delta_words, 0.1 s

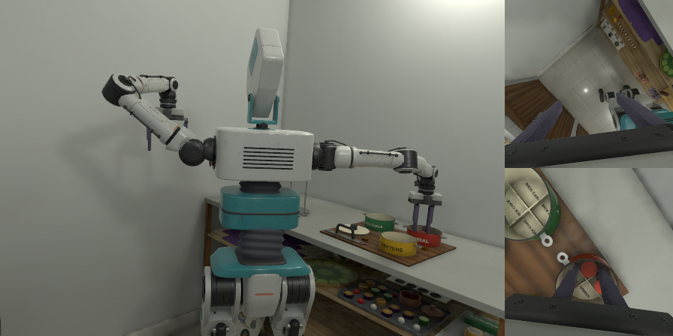R 787 472 1578, 0 100 0, 99 0 -14, 44. L -344 165 1499, 0 100 0, 98 0 18, 128. Base. Camera 527, 1 15 99, 100 -6 0

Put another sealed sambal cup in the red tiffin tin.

R left 3 up 33 open 6 L right 0
